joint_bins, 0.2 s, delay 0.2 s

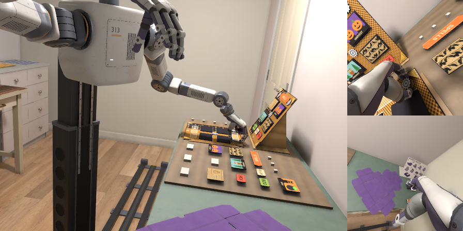R joints 108 66 -76 122 -98 91 -125, 478 -260 479, 0 0 -100, 100 0 0, 96, tips 15 -12 123, 21 106 124, 4 106 125, -13 107 122, -28 104 102. L joints -27 43 25 93 42 -47 11, 378 594 32, 0 0 -100, -91 -41 0, 30, tips 16 -24 124, 24 -69 125, 6 -70 125, -10 -40 64, -22 -39 58. Torso joints 798. Base. Camera 884 -794 517, -52 81 -26, 82 56 10

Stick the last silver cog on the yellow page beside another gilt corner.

128 128 128 128 128 128 128 255 128 128 128 128 128 128 128 128 128 128 128 128 128 128 128 128 129 129 129 128 128 128 90 128 129 128 128 127 128 128 127 128 128 128 129 128 128 128 128 128 128 128
